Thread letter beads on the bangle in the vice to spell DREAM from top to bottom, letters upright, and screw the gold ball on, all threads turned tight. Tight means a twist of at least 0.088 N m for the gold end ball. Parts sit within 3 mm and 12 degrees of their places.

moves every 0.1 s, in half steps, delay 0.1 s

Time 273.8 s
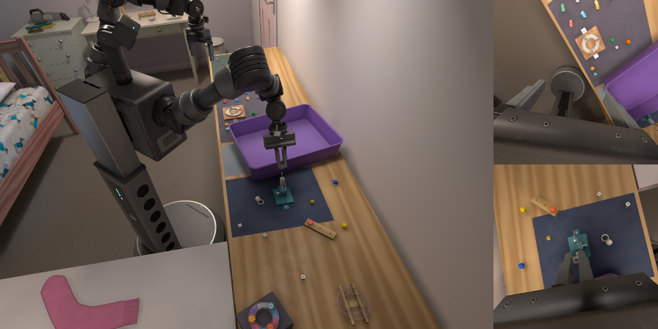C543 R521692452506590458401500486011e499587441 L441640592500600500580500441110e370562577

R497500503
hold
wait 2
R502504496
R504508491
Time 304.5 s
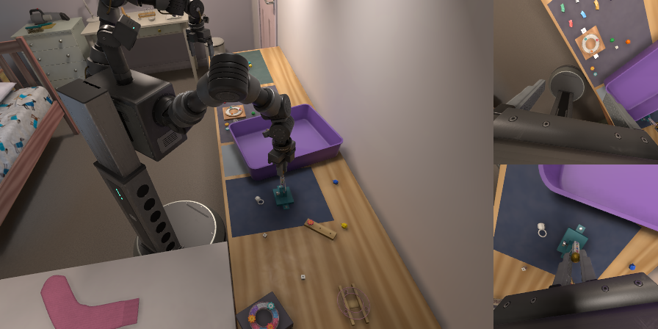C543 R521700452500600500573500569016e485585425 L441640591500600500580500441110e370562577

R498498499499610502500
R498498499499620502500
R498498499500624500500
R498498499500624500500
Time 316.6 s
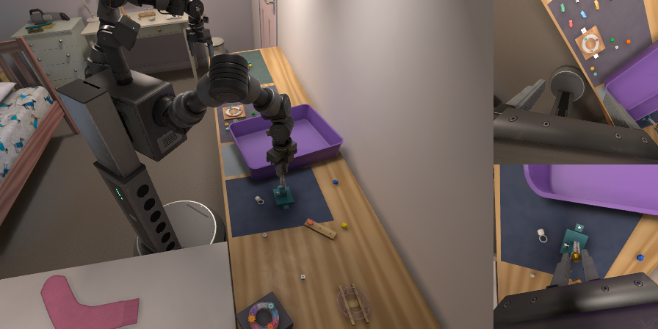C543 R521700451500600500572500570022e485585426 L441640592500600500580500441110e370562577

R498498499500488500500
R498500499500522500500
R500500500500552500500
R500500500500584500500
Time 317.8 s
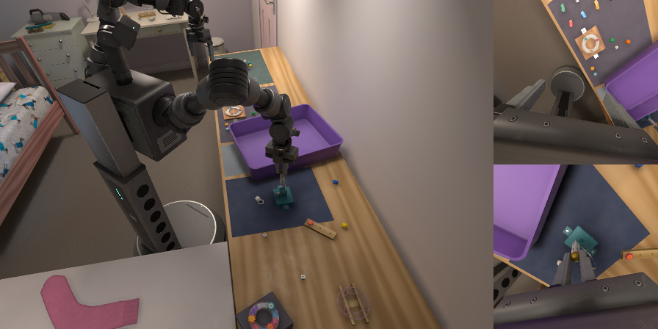C543 R521700451500600500582500443016e485587423 L441640592500600500580500441110e370562577

R500500500500616500500
R501500498500616500500
R501500498500616500500
R501500498500616500500
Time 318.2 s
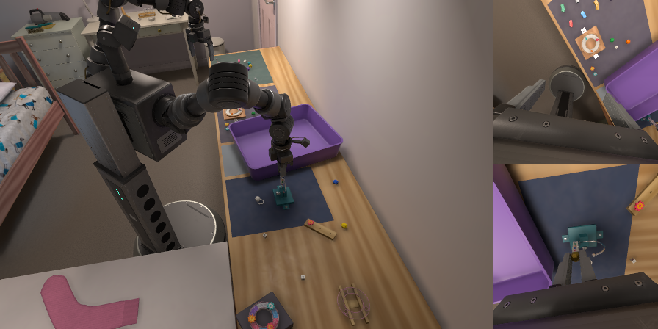C543 R521700452500600500514500401016e485588422 L441640592500600500580500441110e370562577

R501500498500618500500
R501500498500616500500
R501500498500616500500e498502495
R501500498501616498500
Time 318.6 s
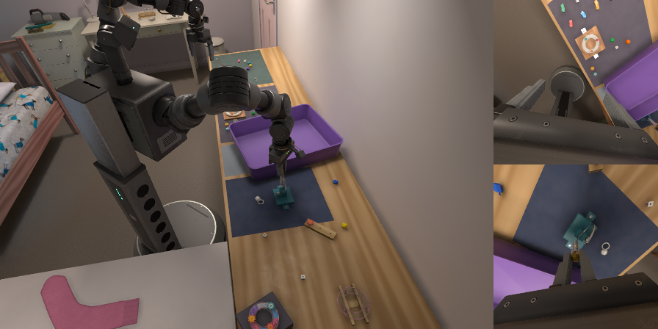C543 R521700452500600500436499423016e485590420 L441640592500600500580500441110e370562577

R501498498501616498500
R499498497500616500500
R499498497500616500500
R499498497500616500500
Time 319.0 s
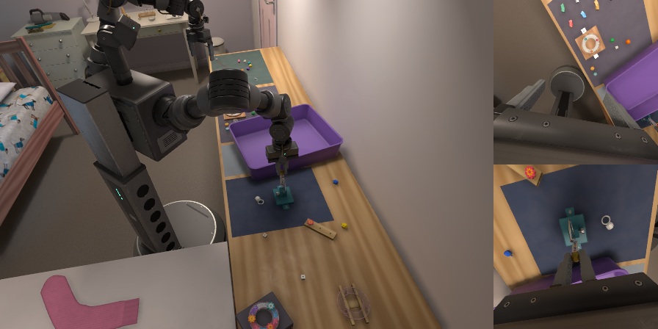C543 R521700452500600500400500495016e484591419 L441640592500600500580500441110e370562577

R499498497500612500500
R499498497500596500500
R499498497500572500500
R499498497500540500500
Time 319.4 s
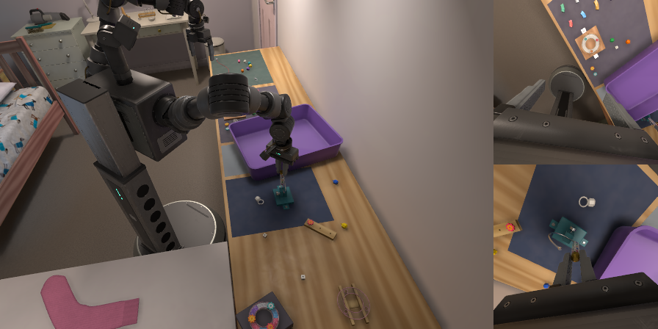C543 R521700452500600500425500566016e484593417 L441640592500600500580500441110e370562577

R497498497498516499500
hold
hold
R497498497498522499500
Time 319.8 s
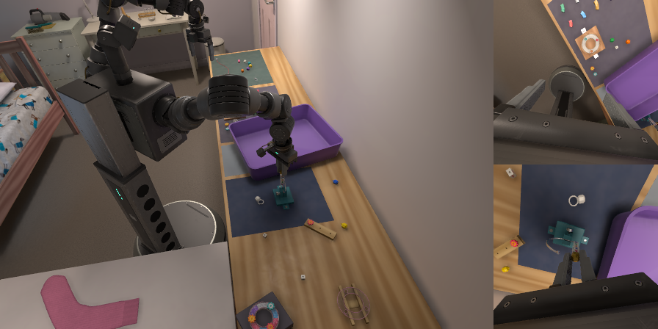C543 R521700452500600500439500579016e484593417 L441640592500600500580500441110e370562577

R497498497500548500500
R497498497500574500500
R497498497500588500500e499498502
R497498497499582502500
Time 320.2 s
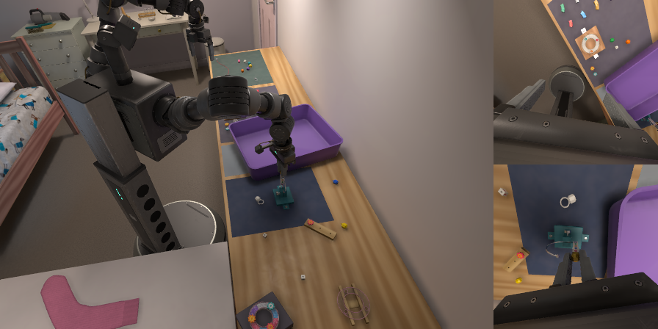C543 R521700452500600501465500594016e484594416 L441640592500600500580500441110e370562577

R496498498499564502500
R496498498499538502500
hold
R496498498500502500500
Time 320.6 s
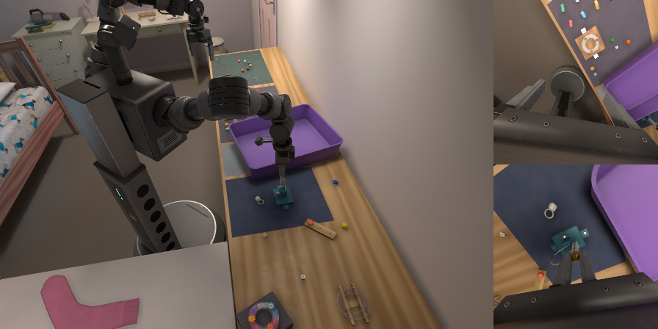C543 R521700452500600500512500599016e484593416 L441640591500600500580500441110e370562577

hold
hold
R496498498500474500510
R498498499500444500506
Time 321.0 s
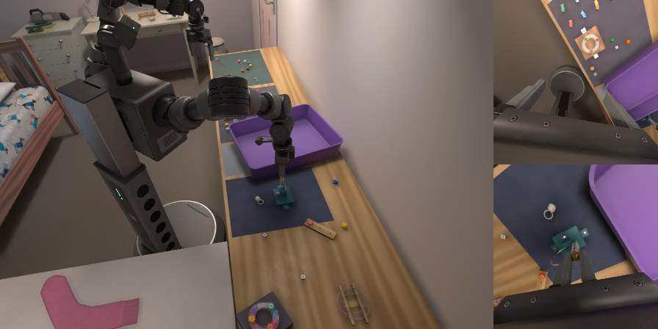C543 R521700452500600500511500599016e484593416 L441640591500600500580500441110e370562577

R496498498498412499500
R500498500500392500500
R500500500500384500500
R500500500500382500500
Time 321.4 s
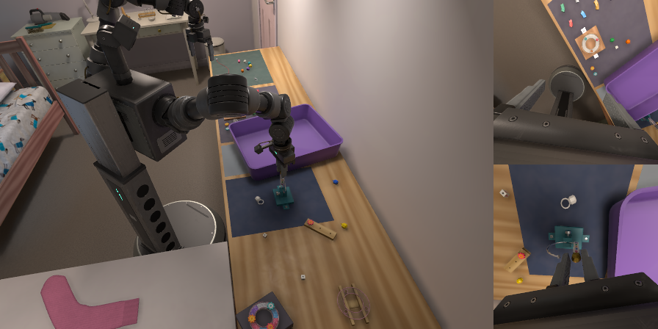C543 R521700451500600500449500586022e484593417 L441640591500600500580500441110e370562577

R500500500500380500500
R500500500500380500500
R500500500500380500500
R500500500500382500500
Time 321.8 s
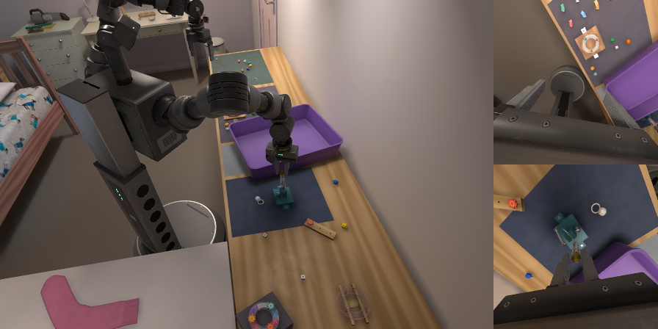C543 R521700451500600500402500519022e484592418 L441640591500600500580500441110e370562577

R499500502501382498500
R499500502501380498500
R498498499500382500500e500488511
R498498499498386499500
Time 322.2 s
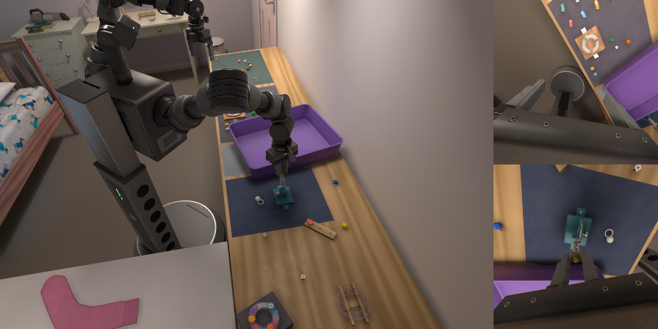C543 R521700452500600500421500439022e484591419 L441640591500600500580500441110e370562577

R500498500500404500500
R500500500500426500478
R500500500500458500500
R498500499500490500500
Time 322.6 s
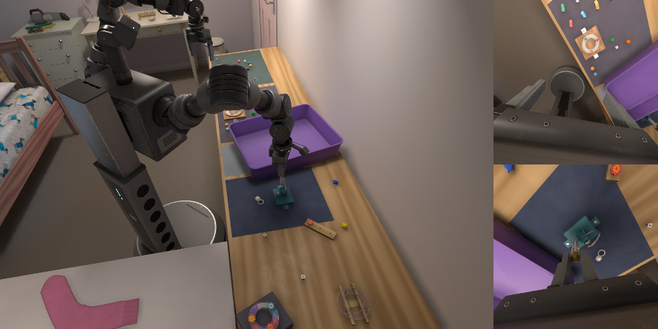C543 R521700452500600500472500404016e485589421 L441640592500600500580500441110e370562577

R498500499500524500500
R498500499500554500500
R498500499500586500500
R498500499500608500500
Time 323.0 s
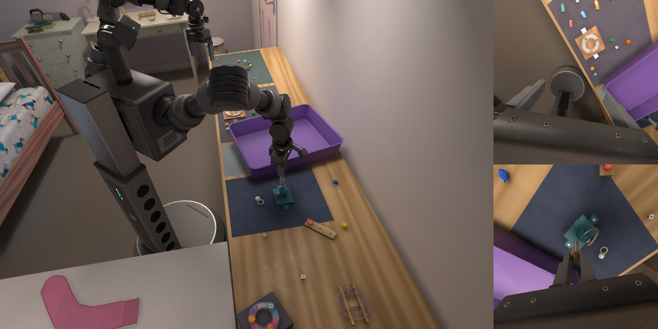C543 R521700452500600500450500413016e484589421 L441640592500600500580500441110e370562577

R498500499500620500500
R498500499500622500500
R498500499500620500500
R498500499500620500500e501502498
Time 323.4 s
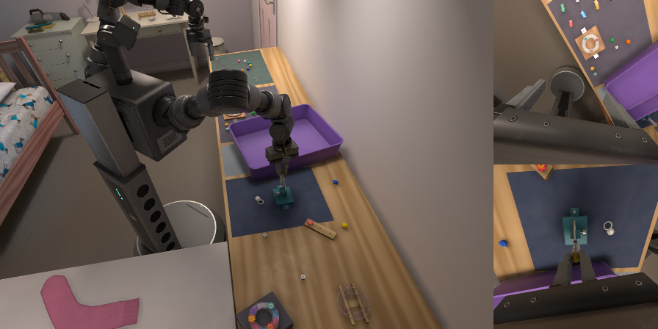C543 R521700452500600500402500479016e484591419 L441640592500600500580500441110e370562577

R498500499500622500500
R498500499500618500500
R500500500500600500500
R500500500500576500500
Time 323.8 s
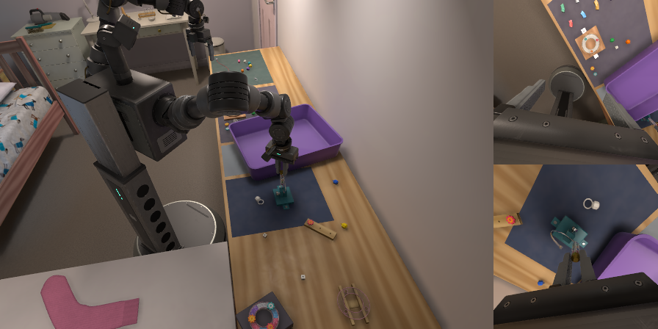C543 R521700452500600500419500559016e484592418 L441640592500600500580500441110e370562577

R500500500500544500500
hold
hold
hold
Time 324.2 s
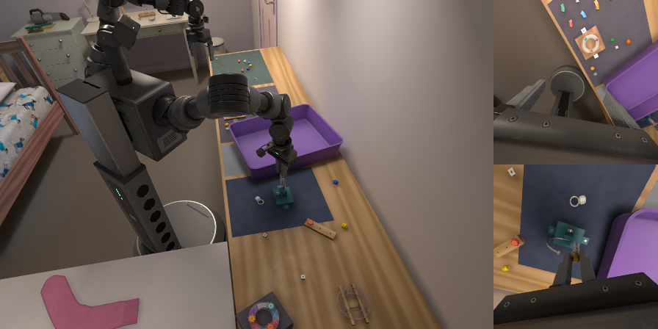C543 R521700452500600500437500578016e484592417 L441640591500600500580500441110e370562577

R501500498500522500500
R501500498500548500500
R501500498500576500500
R501500498500592500500
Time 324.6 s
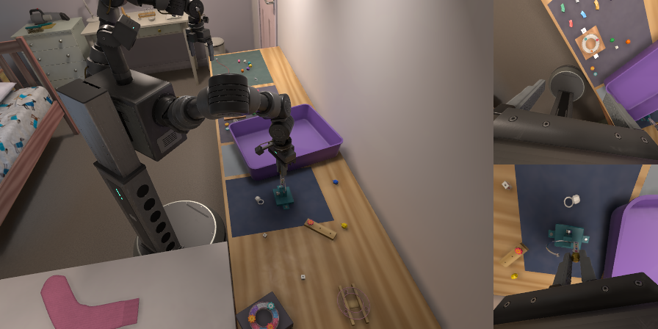C543 R521700452500600500456500590016e484593417 L441640592500600500580500441110e370562577

R501500498502586501500
R501500498500568500500
R501500498500538500500
R501500498500516500500
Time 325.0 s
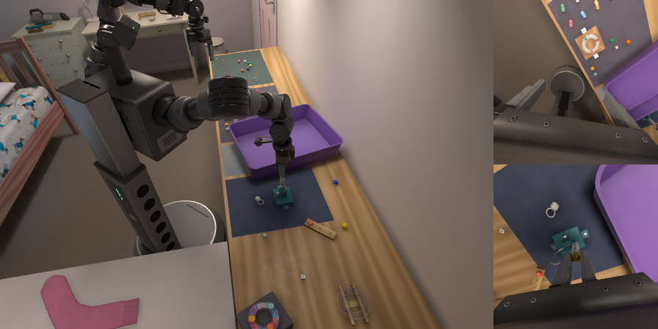C543 R521700452500600500509500600016e484594416 L441640592500600500580500441110e370562577

hold
hold
R499500497500500500510
R499500497500500500506
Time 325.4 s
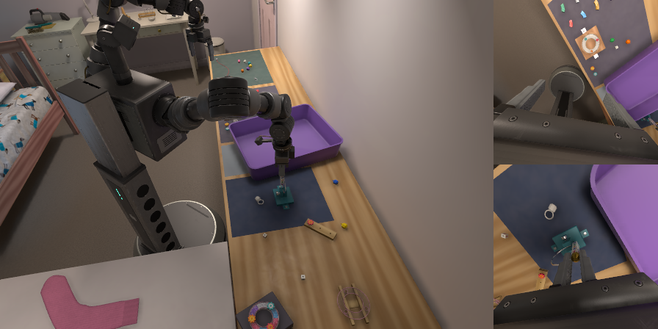C543 R521700452500600500511500599016e484594416 L441640592500600500580500441110e370562577

hold
hold
R499498502
R499490502
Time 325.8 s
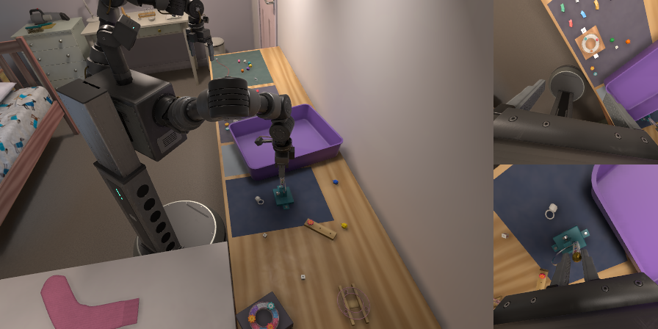C543 R521700451500600500511500599022e484594416 L441640591500600500580500441110e370562577

R500478500500498500504
R500458500500494500500
R500438500500486500520
R497424501500478500500
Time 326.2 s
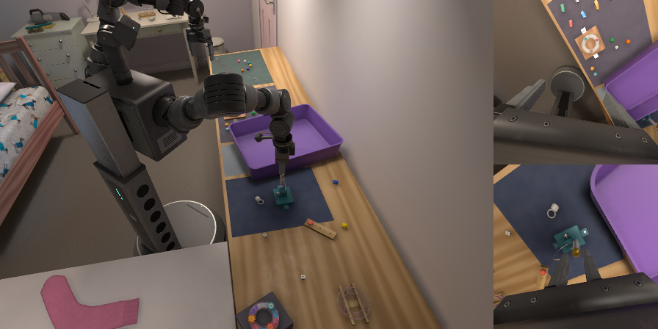C543 R521694451500600500508500600032e482591416 L441640591500600500580500441110e370562577

R499418502500472500520e461474498
R500424500500470500500e472496485
R500434500500472500500e478498486
R501454498500480500500e487496494
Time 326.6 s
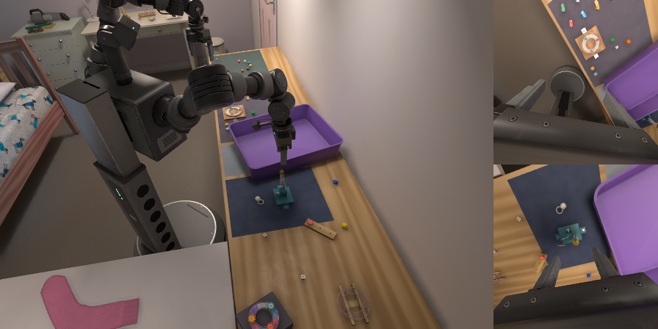C543 R521678452500600500488500599059e474586416 L441640592500600500580500441110e370562577

R500470500500488500500e492498499
R499484502e498500499
hold
R500500500
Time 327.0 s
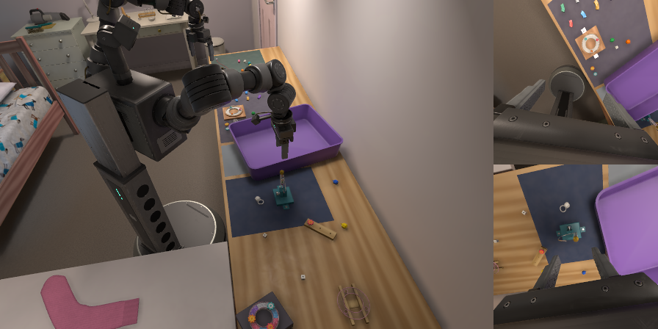C543 R521672452500600500481500598059e472585415 L441640592500600500580500441110e370562577

hold
hold
hold
hold
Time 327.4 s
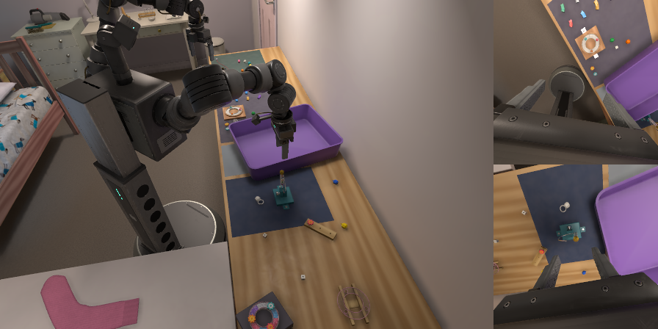C543 R521672451500600500481500598059e472585415 L441640591500600500580500441110e370562577

hold
hold
hold
hold
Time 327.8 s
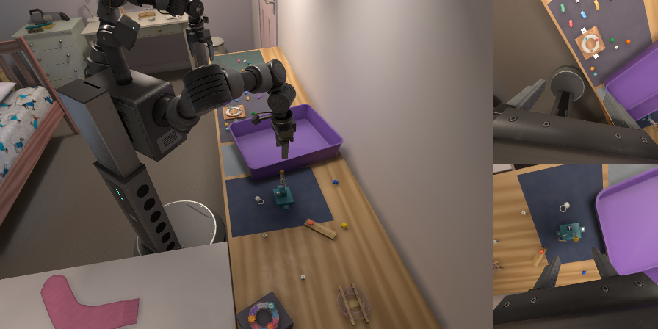C543 R521672451500600500481500598059e472585415 L441640591500600500580500441110e370562577

hold
hold
hold
hold
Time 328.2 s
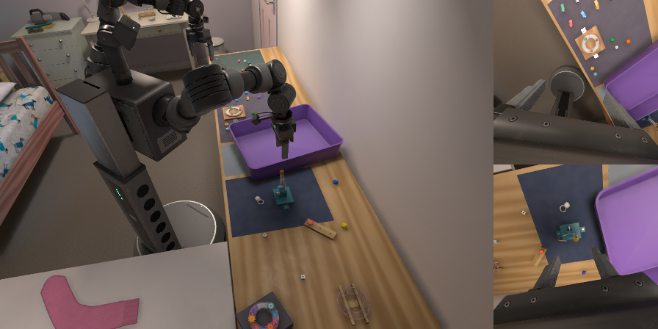C543 R521672451500600500481500598059e472585415 L441640591500600500580500441110e370562577

done
